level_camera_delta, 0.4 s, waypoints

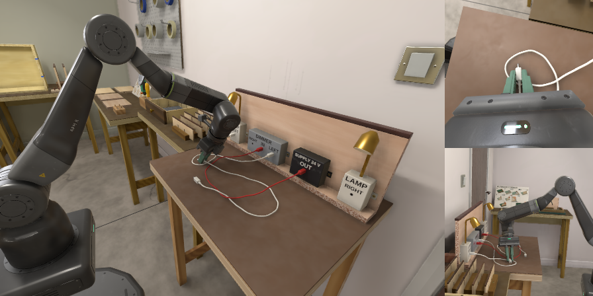R -66 407 723, -39 88 28, 58 0 81, 12. Base. Camera 425, 1 44 90, 100 -3 0

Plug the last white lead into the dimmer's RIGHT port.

R500482500500503500488 B500500500
